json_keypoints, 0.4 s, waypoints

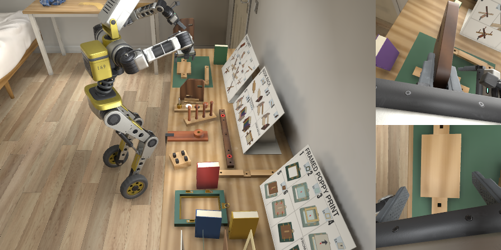R 528 33 100, 19 47 -86, 95 -32 3, 110. L 586 134 288, 67 -23 -71, -34 -94 -1, 14. Base. Camera -423 -1538 1068, 40 65 -65, 85 -53 0
{"right": {"points": [505.3, -23.5, 203.9, 466.5, 53.4, 98.0, 589.6, 11.8, 102.6]}, "left": {"points": [506.2, 161.4, 372.9, 580.4, 117.5, 287.6, 591.8, 149.5, 287.9]}, "base": [0.0, 0.0, 0.000]}

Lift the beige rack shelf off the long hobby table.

{"right": {"points": [525.6, 33.7, 160.3, 504.8, 125.0, 61.1, 615.8, 57.4, 60.7]}, "left": {"points": [506.0, 161.8, 373.1, 582.6, 124.4, 288.0, 589.3, 143.2, 288.2]}}
